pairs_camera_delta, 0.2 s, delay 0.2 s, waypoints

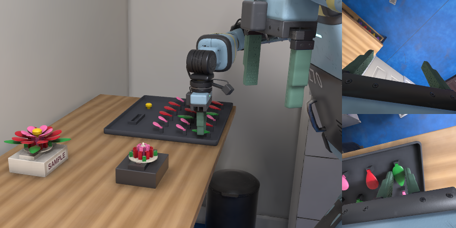R 94 46 1292, 2 96 29, -24 29 -93, 27. L 136 -38 577, -3 95 30, 27 30 -91, 110. Base. Camera 470, 2 -95 -31

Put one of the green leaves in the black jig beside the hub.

R: position x=+0 y=-4 z=-1 rotation rx=+0.0 ry=+0.5 rz=+0.1 grip=-9 | L: position x=+0 y=+0 z=+0 | base forward=+0 left=+0 turn_left=+0.0
